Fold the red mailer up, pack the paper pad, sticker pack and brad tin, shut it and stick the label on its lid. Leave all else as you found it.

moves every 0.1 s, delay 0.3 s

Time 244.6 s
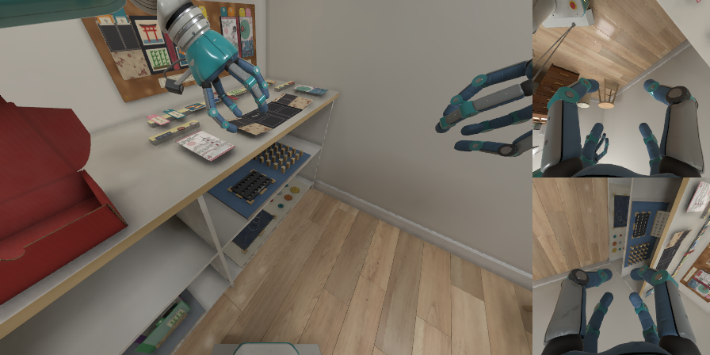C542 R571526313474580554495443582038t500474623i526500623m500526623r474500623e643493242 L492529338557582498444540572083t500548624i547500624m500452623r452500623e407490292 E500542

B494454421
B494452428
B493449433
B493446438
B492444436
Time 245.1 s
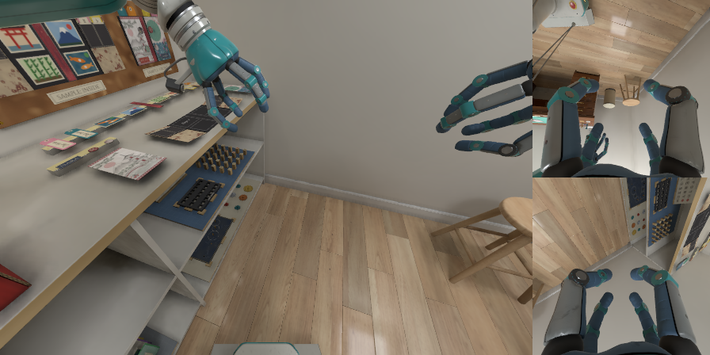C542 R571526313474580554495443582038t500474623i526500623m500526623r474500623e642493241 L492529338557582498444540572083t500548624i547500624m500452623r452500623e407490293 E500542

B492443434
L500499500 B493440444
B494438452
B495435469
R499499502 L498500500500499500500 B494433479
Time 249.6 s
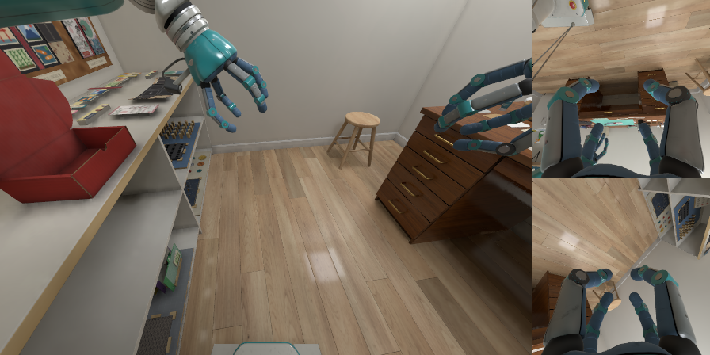C542 R571526313475580554495443582038t500474623i526500623m500526623r474500623e642493242 L491529338557582499443540572083t500548624i547500624m500452623r452500623e407490292 E500542

R497498500500500499500 B503461552
R501499500 L502498499500500500500 B503464541
B504465537
B504466528
B503467519
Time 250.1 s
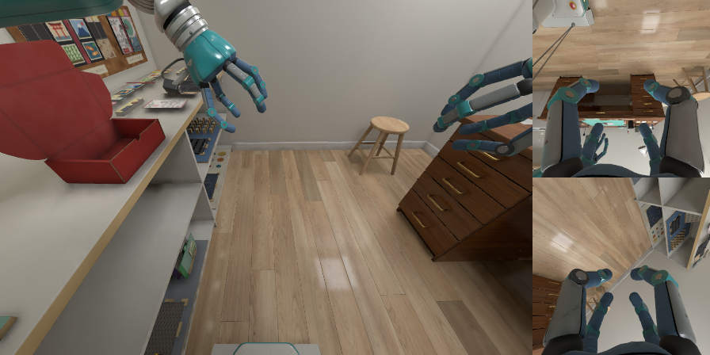C542 R570526313475580554495443582038t500474623i526500623m500526623r474500623e642494242 L491529338557582499444540572083t500548624i547500624m500452623r452500623e407490292 E500542

B502468513
B501468508
R500499498 B501468509
B500469510
B499469513
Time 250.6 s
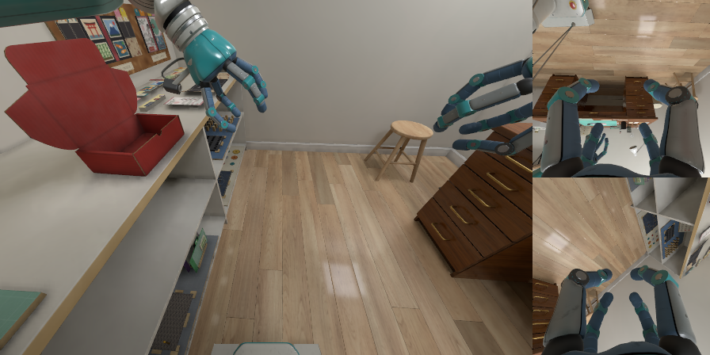C542 R570526314475580554495443582038t500474623i526500623m500526623r474500623e642493242 L491529338557582499443540572083t500548624i547500624m500452623r452500623e406490292 E500542

B498469512
B498470510
B498471510
B498471513
B498471515
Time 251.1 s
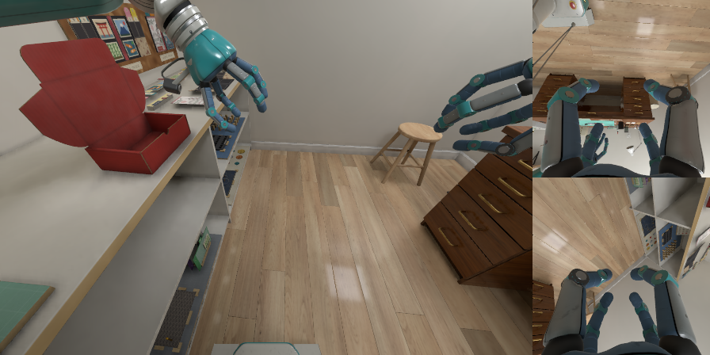C542 R570526313475580554495443582038t500474623i526500623m500526623r474500623e642493242 L491529338557582499443540572083t500548624i547500624m500452623r452500623e407490292 E500542

B497472516
B497473517
B497474514
B497474516
B497475519
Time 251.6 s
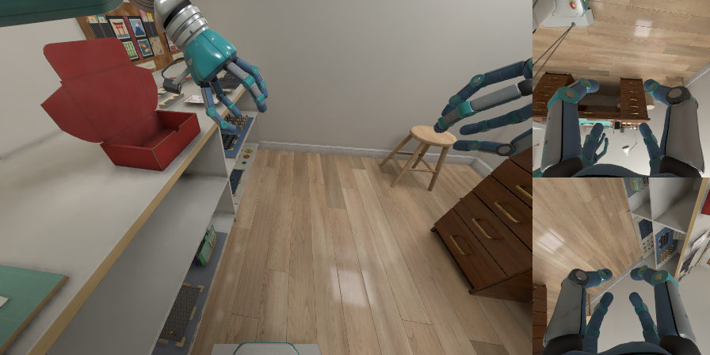C542 R570526313475580554495443582038t500474623i526500623m500526623r474500623e642493242 L491529338557582499443540572083t500548624i547500624m500452623r452500623e406490292 E500542

B497476518
B496477518
B496477519
B496478515
B496479516
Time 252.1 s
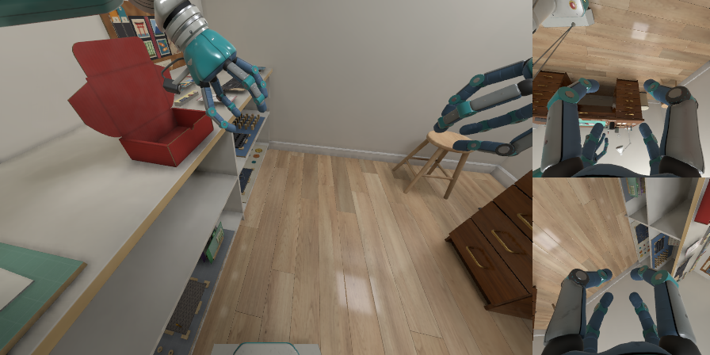C542 R570526313475580554495443582038t500474623i526500623m500526623r474500623e642493242 L491529338557582499443540572083t500548624i547500624m500452623r452500623e407490292 E500542

B496480517
B496480515
B496481515
B496482515
B496482512
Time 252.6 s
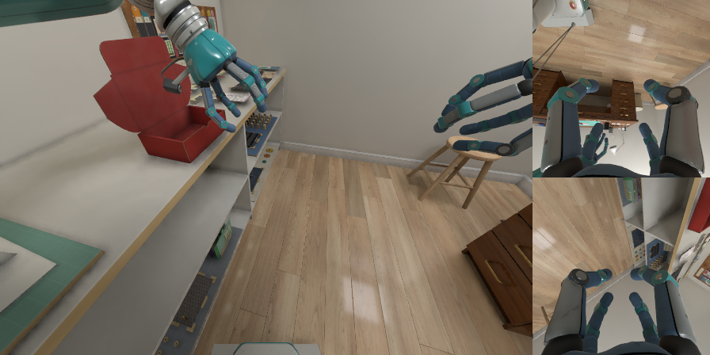C542 R570526313475580554495443582038t500474623i526500623m500526623r474500623e642493242 L491529338557582499443540572083t500548624i547500624m500452623r452500623e406490292 E500542

B495483511
B495484509
B496484505
B496485503
B496485505
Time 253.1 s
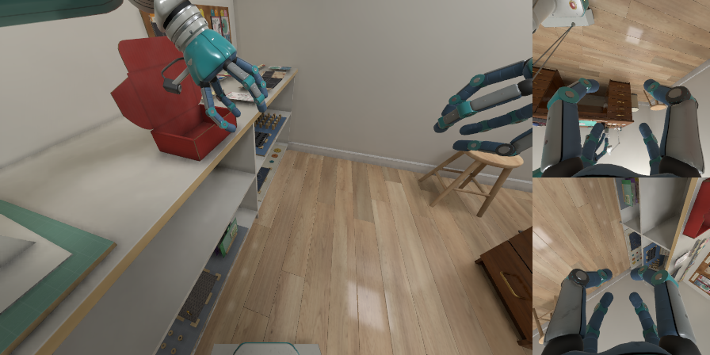C542 R570526313475580554495443582038t500474623i526500623m500526623r474500623e642493242 L491529338557582499443540572083t500548624i547500624m500452623r452500623e406490292 E500542

hold
hold
hold
B497485502
hold
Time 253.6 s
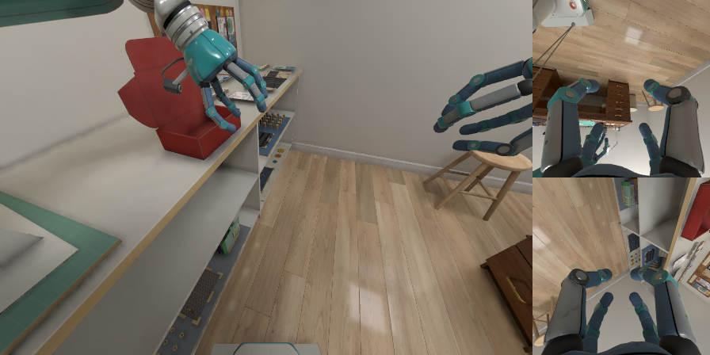C542 R570526313475580554495443582038t500474623i526500623m500526623r474500623e642493242 L491529338557582499443540572083t500548624i547500624m500452623r452500623e407490292 E500542

B496485504
B496485504
B496486503
B496486503
B496486504
